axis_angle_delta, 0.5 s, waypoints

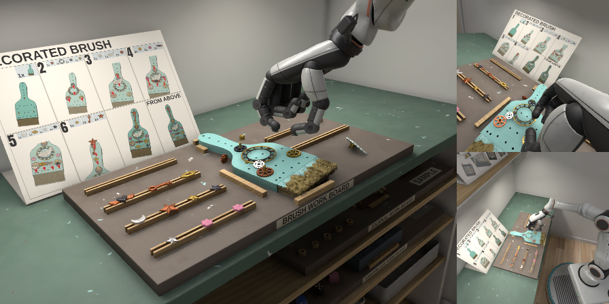R 450 -405 895, 6 27 -96, 99 -15 2, 11, tips 24 43 155, 25 89 157, 9 62 105, -14 57 94, -30 56 84. Base. Camera 183 320 1205, 44 -80 -41, -89 -46 -4

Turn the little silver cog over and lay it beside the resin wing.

position: 3.3 4.4 -2.3; rotation: -0.19 0.11 0.98 27.0; thumb: 0.0 0.0 0.0; index: 0.0 0.0 0.0; middle: 0.0 0.0 0.0; ring: 0.0 0.0 0.0; little: 0.0 0.0 0.0
